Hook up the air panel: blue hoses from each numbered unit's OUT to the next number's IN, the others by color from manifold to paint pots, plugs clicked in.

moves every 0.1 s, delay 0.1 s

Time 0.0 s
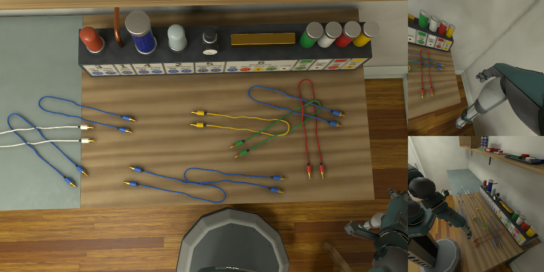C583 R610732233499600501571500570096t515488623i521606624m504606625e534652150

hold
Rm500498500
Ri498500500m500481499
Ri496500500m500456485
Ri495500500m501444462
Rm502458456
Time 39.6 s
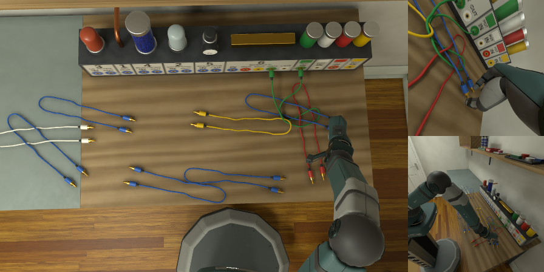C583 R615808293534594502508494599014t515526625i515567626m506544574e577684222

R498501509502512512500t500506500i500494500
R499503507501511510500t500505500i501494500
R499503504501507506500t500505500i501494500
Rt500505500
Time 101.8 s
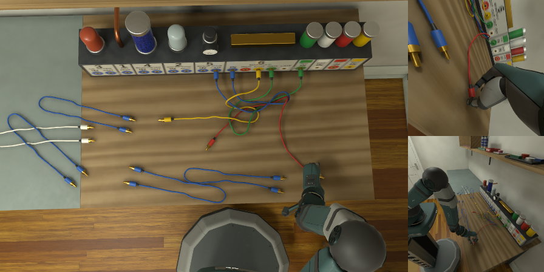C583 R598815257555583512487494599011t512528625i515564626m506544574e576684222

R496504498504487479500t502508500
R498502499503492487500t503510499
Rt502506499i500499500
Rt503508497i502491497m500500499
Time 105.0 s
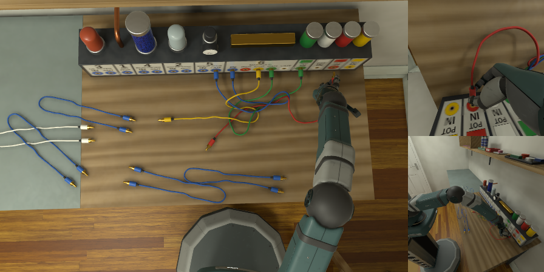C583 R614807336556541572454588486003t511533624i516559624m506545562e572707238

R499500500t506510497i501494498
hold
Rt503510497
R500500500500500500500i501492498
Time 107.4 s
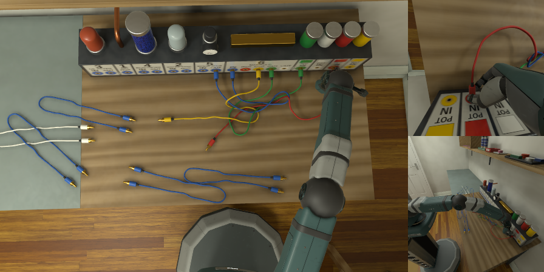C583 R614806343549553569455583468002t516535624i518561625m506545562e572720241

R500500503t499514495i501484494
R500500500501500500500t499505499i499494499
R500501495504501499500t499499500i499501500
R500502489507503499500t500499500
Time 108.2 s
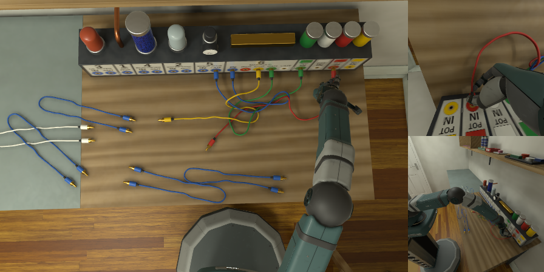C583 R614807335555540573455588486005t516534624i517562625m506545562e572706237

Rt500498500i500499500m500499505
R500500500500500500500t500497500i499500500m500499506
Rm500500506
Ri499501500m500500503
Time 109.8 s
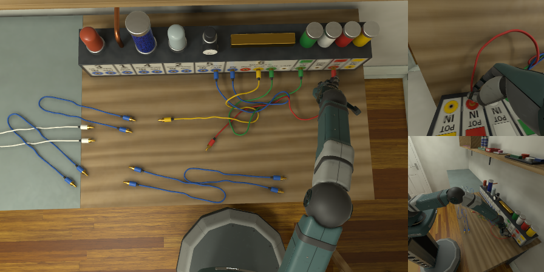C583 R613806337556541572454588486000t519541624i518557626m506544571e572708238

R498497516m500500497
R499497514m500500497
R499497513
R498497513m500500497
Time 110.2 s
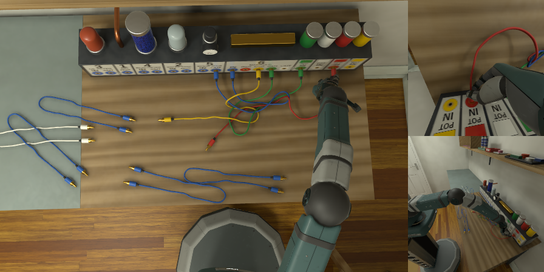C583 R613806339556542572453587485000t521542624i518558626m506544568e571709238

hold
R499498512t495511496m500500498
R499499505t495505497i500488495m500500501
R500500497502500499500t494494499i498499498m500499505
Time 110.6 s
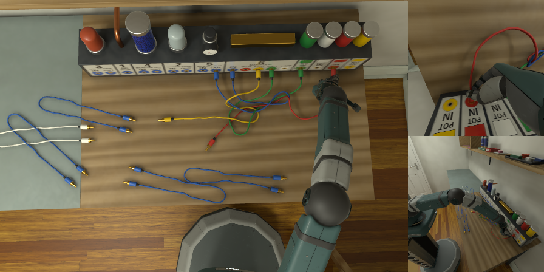C583 R613806338556542572454587485000t521541624i518558626m506544565e571708238

R499500493t494487500i497507499m500499508
R495497490501501500500t495491501i498505500m500500507
R487492486502504503500t498488501i498511500m500500502
R478486484504509507500i499506500m500500502
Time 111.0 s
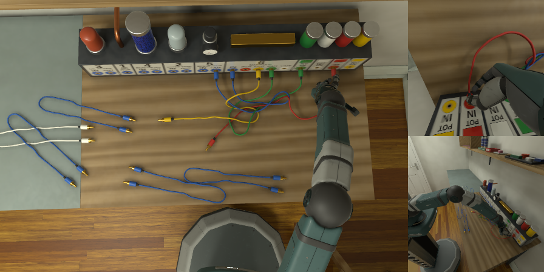C583 R611804335557540572452587489008t515530624i516564625m507543573e570703237

R463482483507517513500t500495500
R449480484509523518500
R440481486510526522500
R438483489510527524500
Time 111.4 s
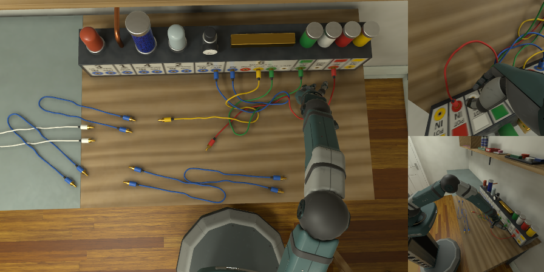C583 R592797327566547559434573516015t515525624i515568625m507543574e561689232

R439484490510527526500
R440484490509527527500
R440485490508526528500
R440486490508526528500
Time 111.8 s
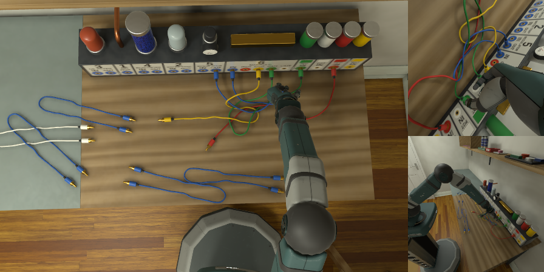C583 R568791322564565541425541552015t515525624i515568625m507543574e551680226

R441489490507525529500
R442492490506524530500
R442495490504524531500
R442497489504523532500
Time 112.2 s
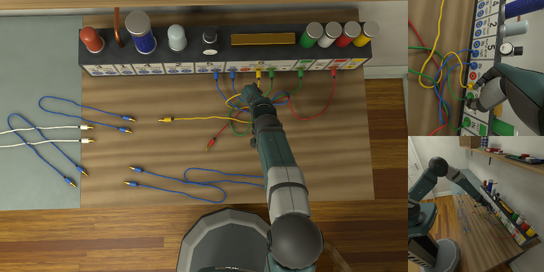C583 R544788317543586528439506579015t515525624i515568625m507543574e543675222

R443500488503523532500
R444503488502522533500
R443507488500521533500
R443510488499520533500
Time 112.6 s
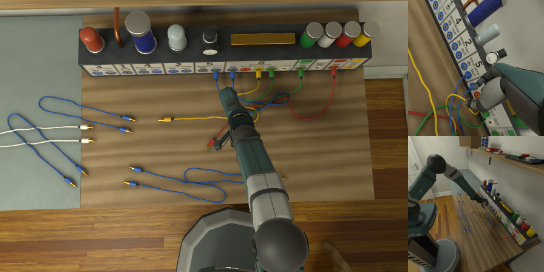C583 R520789312508597522470482594015t515525624i515568625m507543574e536674220

R443512488499519534500
R444514487498519535500
R444516487496518535500
R444518487495517535500
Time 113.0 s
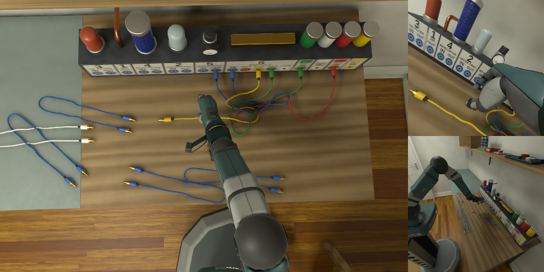C583 R495795307467592522507479598015t515525624i515568625m507543574e527679223

R447520488494516534500
R453523489493514532500
R469525492495511523500
R486525496497507514500
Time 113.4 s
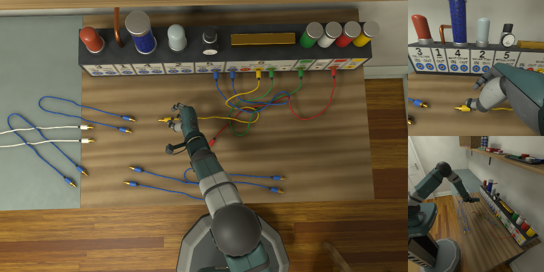C583 R476803303436573524531496595015t515525624i515568625m507543574e518689228

R496516498
R499506499500501502500
hold
R501500500
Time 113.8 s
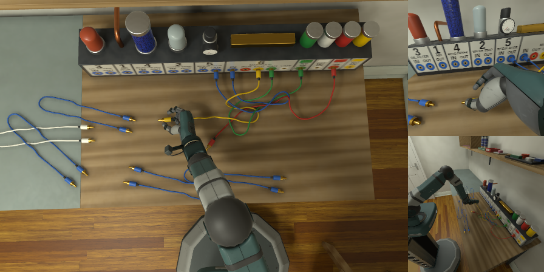C583 R475808303433569526534499594015t515525624i515568625m507543574e516693230

hold
hold
R500509501
R500517501
R500521501
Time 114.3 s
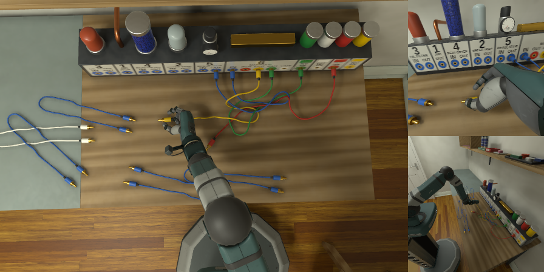C583 R475811303433569526534499594015t515525624i515568625m507543574e516696231

R500517501
R501510500
R501504500
Rt498500500
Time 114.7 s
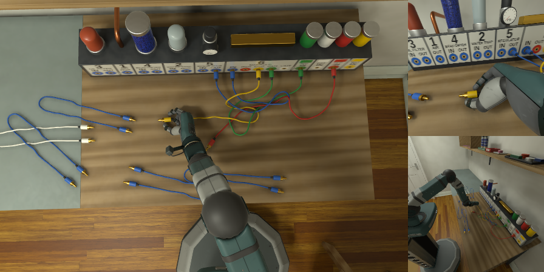C583 R475815303433569526534498594015t517525624i515568625m507543574e515700233

R500502500499500500500t498504500i500496500
hold
Rt498504500
Rt498505500i500495500
hold
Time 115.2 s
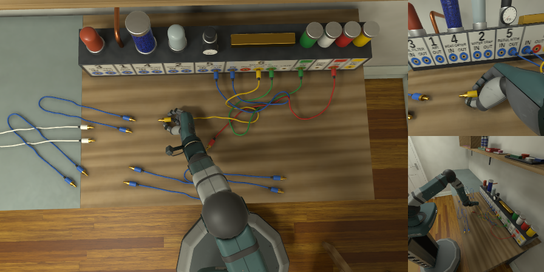C583 R474815303432569526535499594011t517528624i515565625m507543574e515700233

Rt498505500i500495500
Rt498505500i500494500
Rt498506500i500494500
Rt499504499i501495499
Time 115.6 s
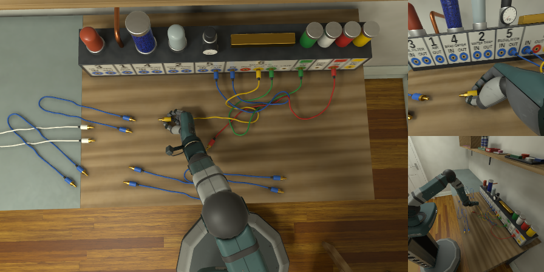C583 R475815303432569526535499594006t517531625i515562626m507543574e515700233

Rt500511496i502489496m500500498
Rt500517493i503483493m500500497
Rt500519493i503483493m500500497
Rt500520493i503483493m500500497
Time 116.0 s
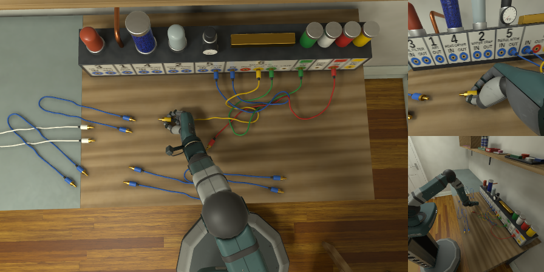C583 R475816303432569526535499594003t517533624i516559625m507543572e515700233

Rm500500497
Rt499519494m500500497
hold
Rm500500497
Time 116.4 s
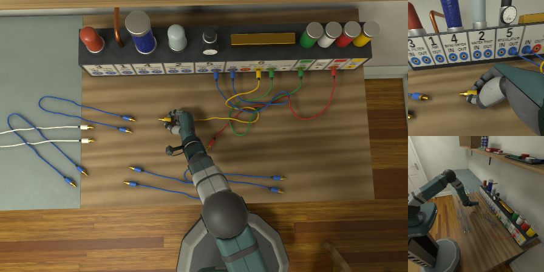C583 R474816303433569525535499594003t518534624i518559625m507543569e515700233

R501499501t500520492i502481492m500500497
R502488501499501500500t500522492i502479492m500500497
R506476500499502501500t500519493i501482493m500500497
R523470498498506502500t500512496i500488496
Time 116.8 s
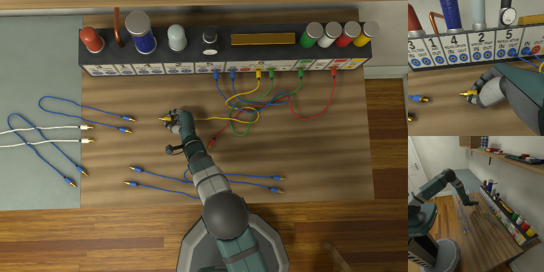C583 R475811303432569526536500593002t517534624i517559625m507543565e516696231

R542472498496510503500t500510497i500490497m500501498
R556479498495513503500
R561485497495514503500t500513496i501488496m500501499
R563489497495515503500t500515495i502486495
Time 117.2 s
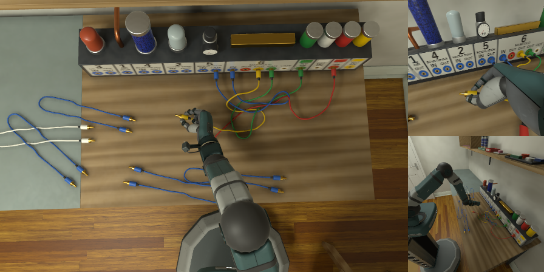C583 R496802303434568533551508586004t517533624i516560626m507544563e527684227

R565489497496516504500t501517494i503484494
R565489497496516504500t501519493i503482493
R565489497496516503500t501521492i503480492
R565489498496516503500t501522491i503479491
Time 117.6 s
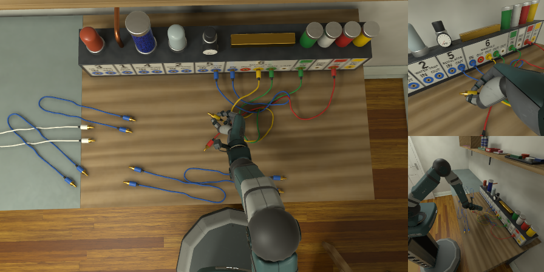C583 R522797302439567543568516572003t517534624i516559625m507545563e539678224

R565489498496517504500t501522492
R566489498496517504500
R566490498497517504500
R566493500497517504500
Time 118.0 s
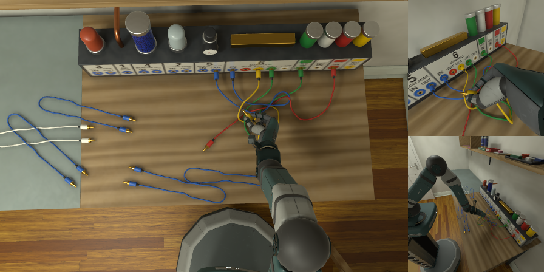C583 R549792301447566553582524553002t518534624i516559625m507545563e551673220

R566497504497516504500
R566501507498516504500
R566503509498515504500
R566505510498515504500
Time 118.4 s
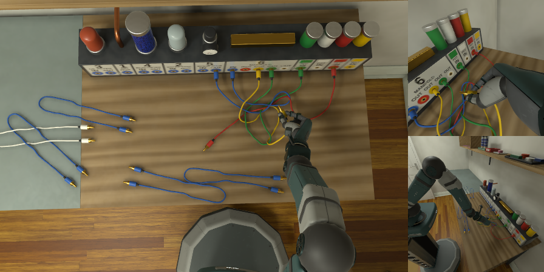C583 R575792304456565562590531532002t518534624i516559625m507545563e561674219

R566504510498514504500
R565505509498514504500
R566504509499514504500
R566504510499513503500t499521492
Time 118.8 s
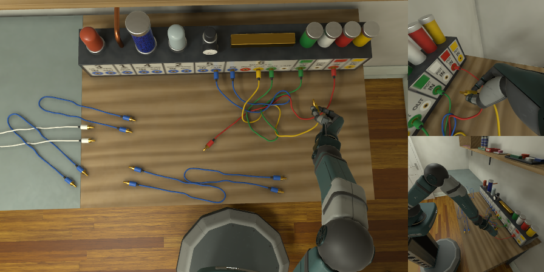C583 R602794309465564569592537512002t518534624i516559625m507545563e572680221

R566504510499513504500
R565505509499512504500
R565505509499512504500
R562505513499511504500
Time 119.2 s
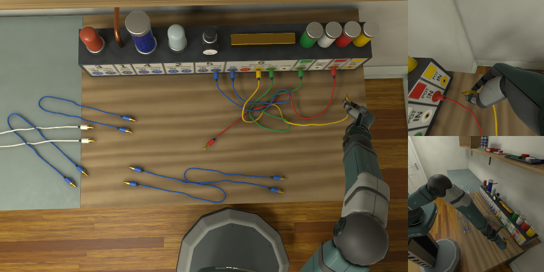C583 R628796314474564573590542495002t518534624i516559625m507545563e583689223

R551506518499509504500
R513508523500503503500
R477509528500497502500
R468513530500495501500
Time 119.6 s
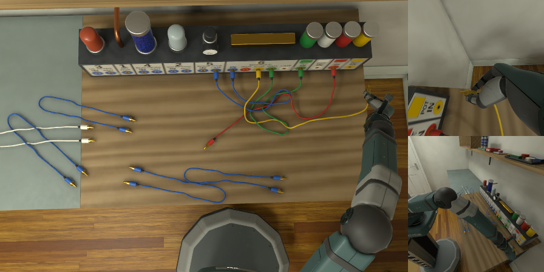C583 R636799324475563573588547490002t518534624i516559625m507545563e586699227

R478518530500496501500t497515495i503485495m500501500
R491519526500497501500t497517494i503483494
R496515521t497515495i502485495
R498508512t499517494i503482493
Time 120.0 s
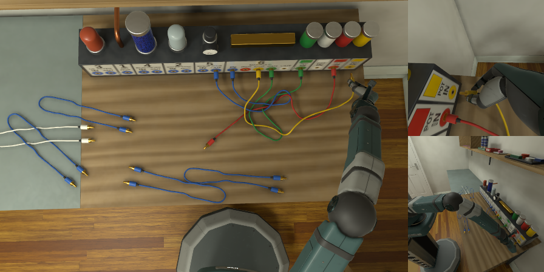C583 R630806334471563572587548494003t516534624i516559626m507545563e584710233

R499503504t499515495i503484494
Rt499513496i502486495
Rt499509497i501490497
Rt499510497i501490497
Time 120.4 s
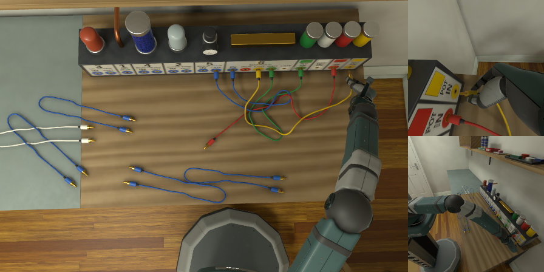C583 R629807335470563572587548494004t516533624i516559625m507545563e584711234

hold
hold
R502500504
R503500508
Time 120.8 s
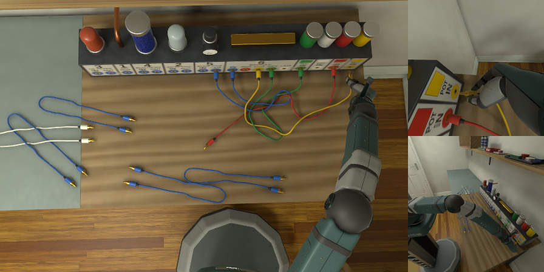C583 R630807336470563572587548494004t516533624i516560626m507545563e584712234

R503500510498501502500
R501499508497502503500
R499498506495503505500t500511496i501489496
R498497504493504507500t500510497i501490497
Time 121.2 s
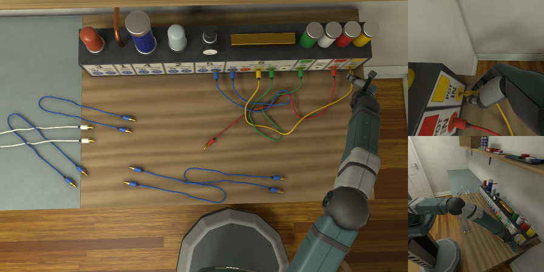C583 R630807339469564570585552490004t516533624i516559626m507545563e584716235

R498497504492506509500
R498497503491506509500t501513496i502488496
R498497503494504506500t501515496i502486495
R498498504t502517495i503484494
